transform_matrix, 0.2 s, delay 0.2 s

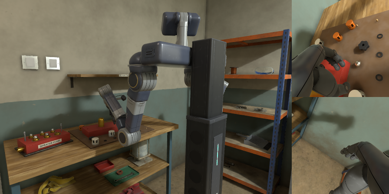R 231 -663 114, 0 0 -100, 100 0 0, 96, tips 15 -12 123, 21 106 124, 4 106 125, -13 107 122, -28 104 102. L 450 117 94, 0 0 -100, -58 82 0, 35, tips 15 -22 124, 24 -72 125, 7 -71 125, -10 -40 66, -21 -39 60. Base. Camera -487 698 398, 74 -66 -13, -67 -74 0
right matrix: 0.000 1.000 -0.003 0.231 1.000 0.000 0.001 -0.663 0.001 -0.003 -1.000 0.114; gripper: 0.096; thumb: 0.015 -0.012 0.123; index: 0.021 0.106 0.124; middle: 0.004 0.106 0.125; ring: -0.013 0.107 0.122; little: -0.028 0.104 0.102
left matrix: -0.818 -0.576 0.000 0.450 -0.576 0.818 0.004 0.117 -0.002 0.003 -1.000 0.094; gripper: 0.035; thumb: 0.015 -0.022 0.124; index: 0.024 -0.072 0.125; middle: 0.007 -0.071 0.125; ring: -0.010 -0.040 0.066; little: -0.021 -0.039 0.060
base: 0.000 0.000 0.000

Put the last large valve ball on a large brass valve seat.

right matrix: 0.000 1.000 -0.002 0.231 1.000 0.000 0.000 -0.663 0.000 -0.002 -1.000 0.114
left matrix: -0.892 -0.452 0.002 0.448 -0.452 0.892 0.001 0.070 -0.002 0.000 -1.000 0.054; middle: 0.007 -0.072 0.125
